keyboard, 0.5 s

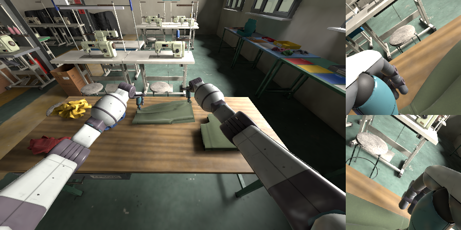R 141 635 850, 0 100 6, 1 -6 100, 41, tips 21 28 153, 30 88 155, 6 89 154. L -269 627 737, 0 100 -2, 0 -2 -100, 40, tips 21 -28 153, 30 -88 154, 6 -89 155. Base. Head 0 45. Camera 1472, 0 71 71, 100 0 0

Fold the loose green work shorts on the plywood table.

R> r1 w15 i4 x1 L> a1 r2 w14 i4 x1 middle 0 1 0
